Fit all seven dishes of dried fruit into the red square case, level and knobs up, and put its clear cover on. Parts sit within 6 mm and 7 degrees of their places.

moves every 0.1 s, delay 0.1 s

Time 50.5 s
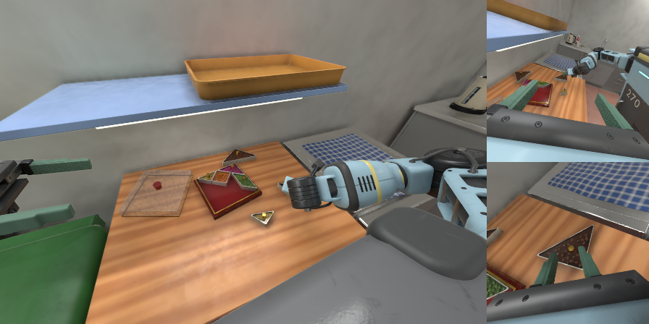C541 R553618348532568566590500457040e611561310 L432552293587523544546495411110e374588211

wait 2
R503504504
R506509509
R510516514
R511520516
R508520512
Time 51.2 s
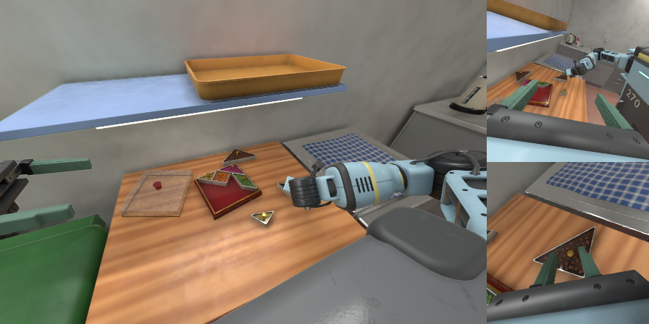C541 R557623352532568566590500457040e612562308 L432552293587523544546495411110e374588211

R504516505
R501510501
R500504500
hold
R500501500
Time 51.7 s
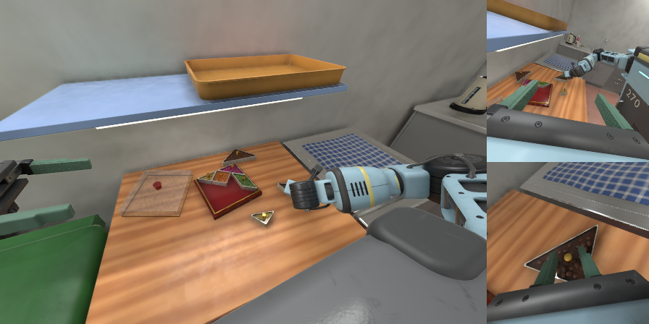C541 R558628354532568566590500457040e612564308 L432552293587523544546495411110e374588211

R500500500500500500460
R500500500
hold
hold
hold
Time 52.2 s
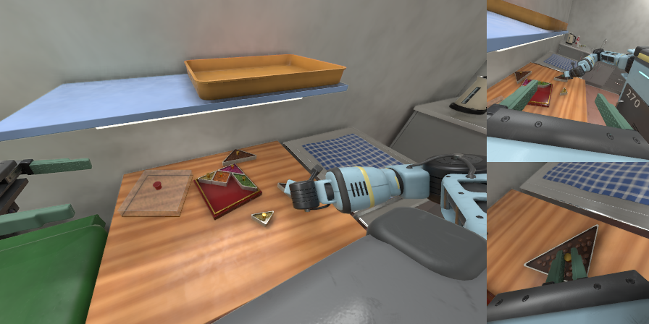C541 R558629354532568566590500457013e612564308 L432552293587523544546495411110e374588211

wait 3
R500493500
R499485500
R498472500500499500500
R495463500500496500500
R489464500500492500500
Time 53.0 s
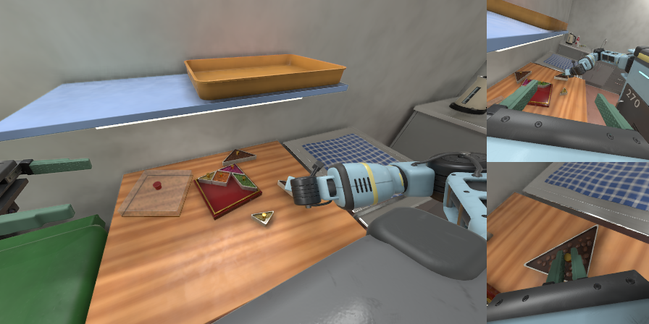C541 R558622354531568566590500457013e613562307 L432552293587523544546495411110e374588211

R483471501500487500500
R478482501501484500500e502491500
R475491501501482500500e500493501
R474497501500481500500
R474499501500481500500
